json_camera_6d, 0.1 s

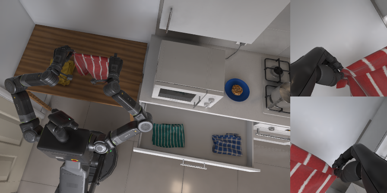R -185 -223 1246, -5 -45 89, 16 -88 -44, 0, tips 12 39 124, 24 49 125, 5 55 126, -10 43 56, -22 42 51. L -438 -267 1247, 21 -41 89, -14 88 44, 0, tips 14 -38 124, 21 -53 126, 3 -52 126, -13 -47 122, -28 -49 109. Base. Camera 2441, 5 -34 -94
{"right": {"position": [-0.185, -0.223, 1.246], "rotation": [-0.986, -0.124, -0.115, 0.162, -0.884, -0.439], "gripper": 0.000, "thumb": [0.012, 0.039, 0.124], "index": [0.024, 0.049, 0.125], "middle": [0.005, 0.055, 0.126], "ring": [-0.010, 0.043, 0.056], "little": [-0.022, 0.042, 0.051]}, "left": {"position": [-0.438, -0.267, 1.247], "rotation": [0.967, 0.218, -0.133, -0.138, 0.885, 0.445], "gripper": 0.000, "thumb": [0.014, -0.038, 0.124], "index": [0.021, -0.053, 0.126], "middle": [0.003, -0.052, 0.126], "ring": [-0.013, -0.047, 0.122], "little": [-0.028, -0.049, 0.109]}, "base": [0.000, 0.000, 0.000]}

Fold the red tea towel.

{"right": {"position": [-0.193, -0.198, 1.246], "rotation": [-0.986, -0.124, -0.115, 0.162, -0.885, -0.437], "gripper": 0.000, "thumb": [0.020, 0.076, 0.104], "index": [0.018, 0.032, 0.116], "middle": [0.005, 0.036, 0.115], "ring": [-0.010, 0.043, 0.056], "little": [-0.021, 0.041, 0.052]}, "left": {"position": [-0.447, -0.240, 1.247], "rotation": [0.967, 0.216, -0.137, -0.136, 0.888, 0.438], "gripper": 0.000, "thumb": [0.020, -0.076, 0.104], "index": [0.019, -0.030, 0.115], "middle": [0.005, -0.041, 0.119], "ring": [-0.013, -0.047, 0.122], "little": [-0.028, -0.049, 0.109]}, "base": [0.000, 0.000, 0.000]}
